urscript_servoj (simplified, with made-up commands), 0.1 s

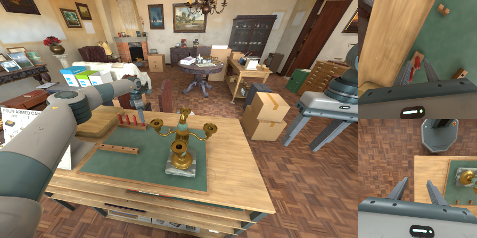R joints 133 70 -107 126 115 -101 70, 418 -377 1147, 0 0 -100, 24 97 0, 66. L joints 92 25 -101 47 -82 83 -37, 802 291 935, 0 0 -100, -86 -51 0, 42. Torso joints 705. Base. Camera 143 2 1444, 80 3 -60, 4 -100 0
right: servoj([2.3164, 1.2228, -1.8666, 2.2006, 2.0070, -1.7565, 1.2234])
right: rq_move(123)
left: servoj([1.6072, 0.4281, -1.7656, 0.8213, -1.4228, 1.4538, -0.6523])
left: rq_move(171)
set_torso([0.705])
set_base([0.000, 0.000, 0.0000])

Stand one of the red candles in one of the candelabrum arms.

left: servoj([1.6049, 0.4270, -1.7658, 0.8182, -1.4235, 1.4520, -0.6543])
set_base([0.000, 0.000, 0.0001])
